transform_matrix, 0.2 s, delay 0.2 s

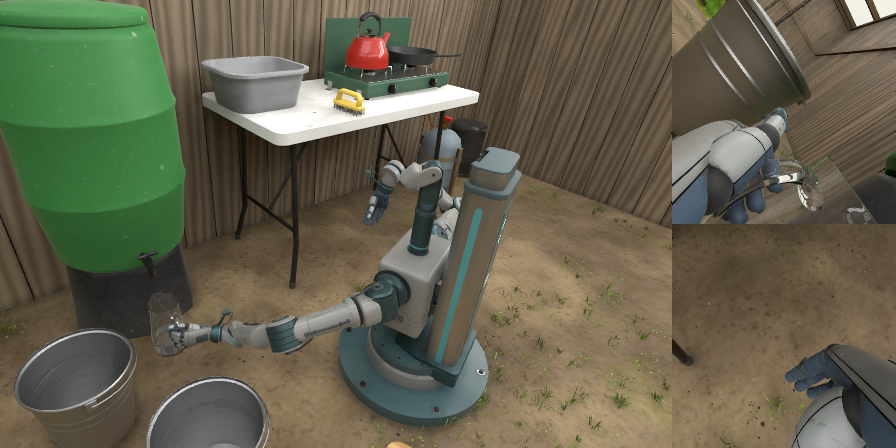R 356 -250 358, 0 70 -72, 40 -66 -64, 93, tips 15 -10 122, 21 103 119, 4 105 123, -13 105 119, -28 101 98. L 703 461 157, 99 1 11, 1 -100 0, 0, tips 55 -100 78, 22 -48 89, 5 -40 83, -11 -39 80, -29 -54 89. Camera -266 1083 1205, 43 -74 -51, -85 -53 6
right matrix: 0.917 0.398 0.000 0.356 0.285 -0.657 0.698 -0.250 0.278 -0.641 -0.716 0.358; gripper: 0.093; thumb: 0.015 -0.010 0.122; index: 0.021 0.103 0.119; middle: 0.004 0.105 0.123; ring: -0.013 0.105 0.119; little: -0.028 0.101 0.098
left matrix: -0.108 0.006 0.994 0.703 0.001 -1.000 0.006 0.461 0.994 0.002 0.108 0.157; gripper: 0.000; thumb: 0.055 -0.100 0.078; index: 0.022 -0.048 0.089; middle: 0.005 -0.040 0.083; ring: -0.011 -0.039 0.080; little: -0.029 -0.054 0.089

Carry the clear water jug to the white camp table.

left matrix: -0.107 0.005 0.994 0.707 0.001 -1.000 0.005 0.460 0.994 0.002 0.107 0.157; thumb: 0.054 -0.100 0.078; index: 0.022 -0.047 0.087; middle: 0.005 -0.040 0.081; ring: -0.011 -0.038 0.079; little: -0.029 -0.051 0.087
